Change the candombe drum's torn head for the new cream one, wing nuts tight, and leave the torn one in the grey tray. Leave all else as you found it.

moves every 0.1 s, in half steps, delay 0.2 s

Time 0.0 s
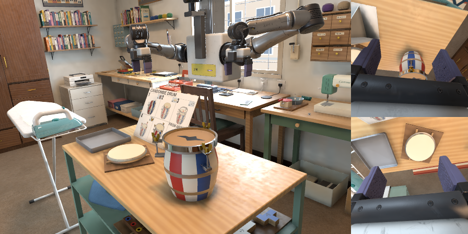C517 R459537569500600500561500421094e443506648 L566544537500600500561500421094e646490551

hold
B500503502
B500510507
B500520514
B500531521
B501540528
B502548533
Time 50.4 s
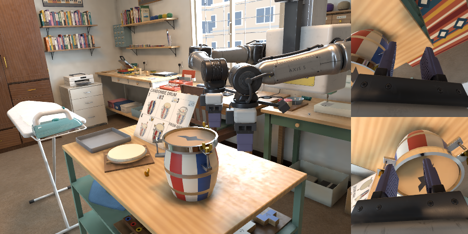C517 R528573467500600499474499403046e530522549 L537573417501600500474500404045e618516416

L500500500501500502500 B491540438
B491535444
B492529452
B492523462
B493516472
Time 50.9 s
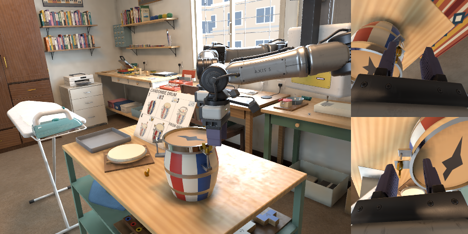C517 R526573480500600499452499412046e546522560 L523573429500600500452500412045e601516409

B496510482
B498505492
hold
hold
hold
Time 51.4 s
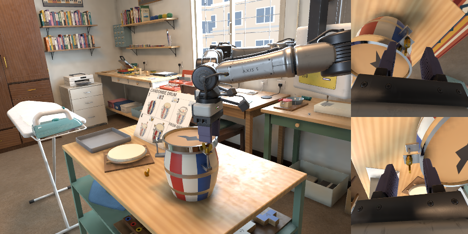C517 R526573484500600499447500415046e552522562 L520573433500600500447500415045e598516409

hold
L500500500
hold
hold
hold
R493516506500508500500 L493516506500508500500
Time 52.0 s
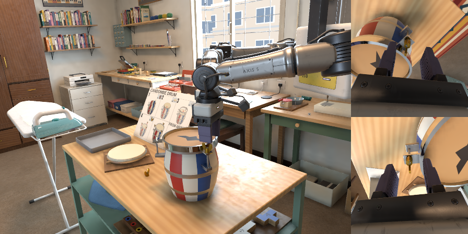C517 R526573484500600500447500415046e552522562 L521573433500600500447500415045e598516409

R489532512500516500460 L487532512500516500460
R491536511500516500460 L489536514500516500460
R495530506500510500460 L496528507500512500460
R498518501 L500516500500504500500
R500506500500498500464 L499506498500498500460
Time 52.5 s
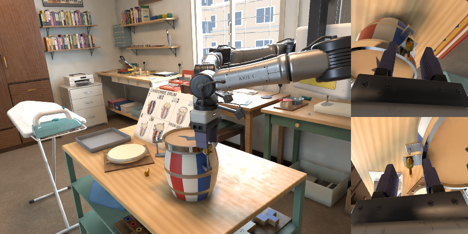C517 R525579486500600500439500421041e551525563 L519579436500600500439500421045e596519411

R500500500500500500500 L498500501500500500467
hold
hold
R500500500500490500500 L502500499500492500500
R500500500500456500500 L502500499500460500500
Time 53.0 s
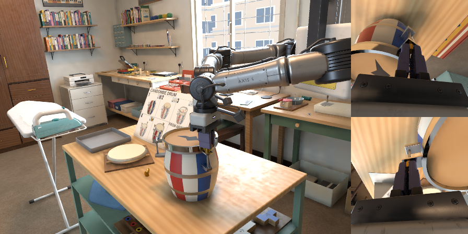C517 R525581486500600500438500421003e551526563 L518581436500600500438500421004e595520411

R500500500500420500540 L500500500500428500540e501490502
R500500500500404500540 L500500500500416500540
R500500500500408500540 L500500500500420500540
R500500500500442500537 L500500500500448500540
R500500500500486500500 L500500500500488500538
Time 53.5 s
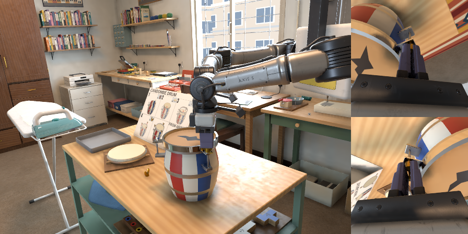C517 R524581486500600500502500400017e551527563 L519581435500600500494500400007e595519412

R500500500500544500500 L500500500500544500500
R500500500500594500500 L500500500500592500500e500500500
R500500500500614500500 L500500500500614500500
R500500500500616500500 L500500500500618500500
R500500500500618500500 L500502500500618500500e503508497
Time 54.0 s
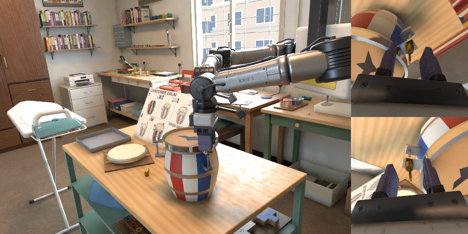C517 R524581486500600500454500411045e551527563 L518581436500600500447500415045e595520412

R500500500500618500500 L500500500501616502500
R500500500500618500500 L500498500501616502500e501502498
R500500500500618500500 L500500500500618500500
R500498500500616500500 L500500500500618500500
R500498500500616500460 L500500500500618500460e500502500
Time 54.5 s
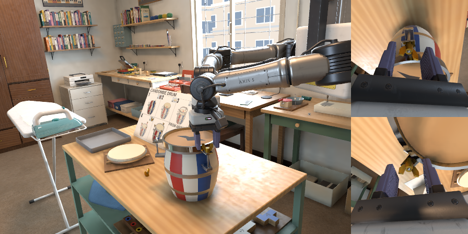C517 R524581486500600500400500492045e551526563 L519581435500600500400500500045e596521411

R500500500500618500460e501492502 L499502498500616500460
R500500500500618500460 L500500500501616502460
R500502500500616500460 L500500500501618502500
R502502499500608500466 L502500499500608500460
R500500500500566500500 L500500500500566500500
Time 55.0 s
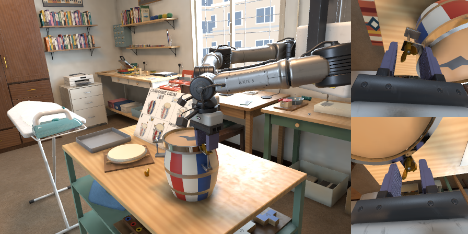C517 R524581486500600500449500586029e551525563 L519581435500600501457499590036e596522411

hold
R500500500500498500500 L500500500500498500500
R500500500500488500500 L500500500500486500500
R500498500500452500500 L500500500500452500500e501492502
R500498500500412500500e500500500 L500500500500412500500
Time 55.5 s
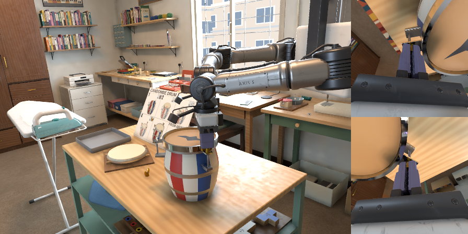C517 R524581486500600500485500599003e551525563 L519581435500600500494500600003e596524411

R500498500500392500500 L500500500500392500500
R500500500498384501500 L500500500500384500500
R500500500498382501500 L498500501500384500500
R498498501500384500500 L498498501500384500500
R498498501500384500500 L499500502500382500500e499492502
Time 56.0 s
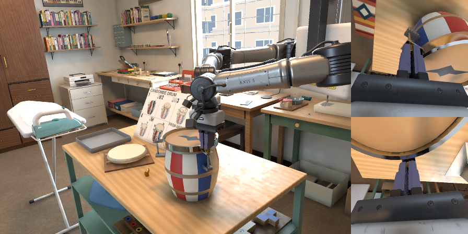C517 R525581486500600500408500540003e551526563 L519581435500600500412500548003e596522411

R498500501498382501500 L499500502500382500500
R498500501498382501500 L496500501500384500500
R498500501498384501500 L496500501500384500500e495490506
R496500501500384500500 L499500502500384500500
R496500501500384500540 L499500502500384500540
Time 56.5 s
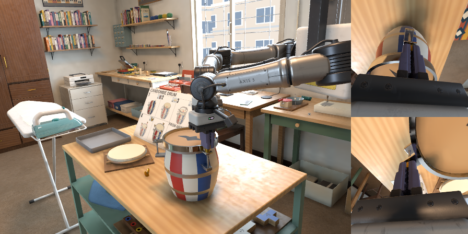C517 R525581486500600500417500444003e551527563 L519581435500600500412500452003e596521411

R498500501498382501540 L499500502500382500540e499494502
R498500501499390502540 L496500501500390500540
R498500501501430502540 L496500501500430500540
R498500501500482500535 L499500502500482500540
R500500500499544498500 L500500500500544500500e502500499
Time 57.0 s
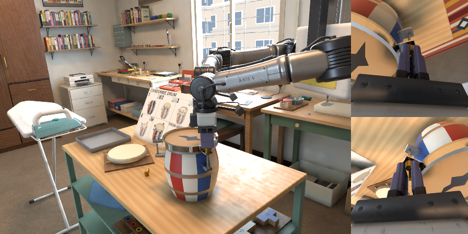C517 R524581486500600500510500400019e551527563 L518581435500600500501500400014e595519412

R502500499499594498500 L502500499500594500500
R502500499500614500500e498492499 L500500500500614500500e503506497
R500500500500618500500 L500500500500618500500
R498500501500618500500 L500500500500618500500e498502501
R500500500500616500500 L500502500500616500500
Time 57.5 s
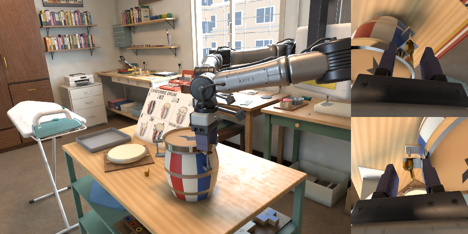C517 R525581486500600499445500417045e551527563 L519580435500600500437500422045e595520411

R502500499500616500500 L500498500500618500500
R500500500499618498500 L499500498500618500500e500504500
R500500500499618498500 L500500500500616500500
R500498500500618500460 L500500500500616500460
R500498500500616500460e499490498 L500500500501618502460e499502498
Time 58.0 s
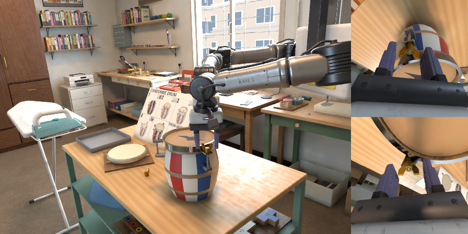C517 R525581486500600499403501525045e551526563 L519581435500600500406500533045e595522411

R500500500500616500460 L500500500501618502460
R500500500500618500500 L500500500500618500500
R500502500500610500460 L500502500500608500500e498506501
R500500500500568500500 L500500500500568500463
hold
